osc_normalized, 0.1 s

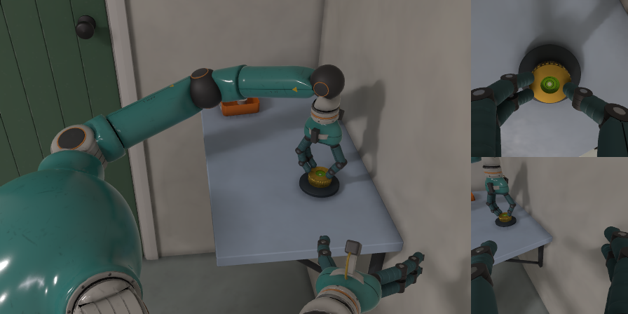R 496 -328 191, 75 61 -25, 65 -75 13, 126, tips 0 -75 146, 12 74 147, -12 74 147. L 634 47 51, 4 1 -100, 48 -88 1, 35, tips 0 25 144, 12 -26 146, -12 -27 146. Base. Camera 86 -786 809, 30 75 -59, 93 -37 0

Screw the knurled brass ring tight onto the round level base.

[0.000, 0.000, 0.000, 0.000, 0.000, 0.000, -1.00, 0.000, 0.000, 0.000, 0.000, 0.000, 0.000, 0.000, 0.000, 0.000, 0.000, 0.000, 0.000, 0.008, 0.006, -0.297, 0.69, 0.000, 0.000, 0.000, 0.000, 0.000, 0.000, 0.000, 0.000, 0.000, 0.000, 0.000, 0.000]
